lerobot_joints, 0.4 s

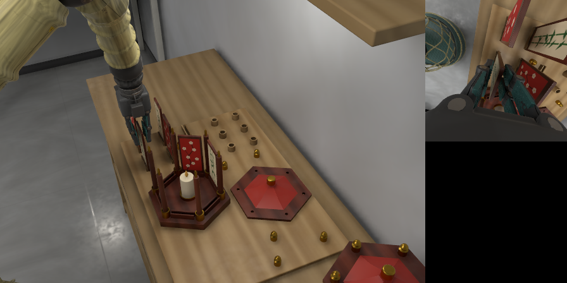R joints 128 6 34 108 -52 -39 -13, 670 13 132, 0 -1 -100, 97 -24 1, 22. Torso joints 641. Base. Camera 274 -974 974, 41 64 -65, 81 -58 -5
{"j1.pos": 127.9, "j2.pos": 5.8, "j3.pos": 33.7, "j4.pos": 108.0, "j5.pos": -52.3, "j6.pos": -39.0, "j7.pos": -12.7, "grip.pos": 20, "t1.pos": 641.4, "forward.pos": 0.0, "left.pos": 0.0, "turn_left.pos": 0.0}

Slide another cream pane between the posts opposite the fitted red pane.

{"j1.pos": 127.9, "j2.pos": 5.8, "j3.pos": 33.7, "j4.pos": 108.0, "j5.pos": -52.3, "j6.pos": -39.0, "j7.pos": -12.7, "grip.pos": 0, "t1.pos": 641.4, "forward.pos": 0.0, "left.pos": 0.0, "turn_left.pos": 0.0}
